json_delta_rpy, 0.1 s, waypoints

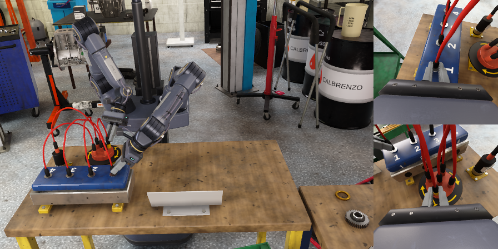R 414 -118 131, 67 -27 -69, -39 -92 -2, 13. L 647 -41 138, 10 -70 -70, -99 -13 -1, 13. Base. Camera 1620 276 865, -87 -3 -49, -1 100 -5

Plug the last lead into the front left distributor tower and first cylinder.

{"right": {"position": {"x": -2.9, "y": 1.0, "z": -16.3}, "rotation": {"roll": 1.1, "pitch": 2.7, "yaw": 0.4}, "grip": 0.00}, "left": {"position": {"x": -1.8, "y": 1.5, "z": -21.9}, "rotation": {"roll": 1.5, "pitch": 1.0, "yaw": -0.1}, "grip": 0.00}, "base": {"forward": 0.3, "left": 0.1, "turn_left": 0.0}}
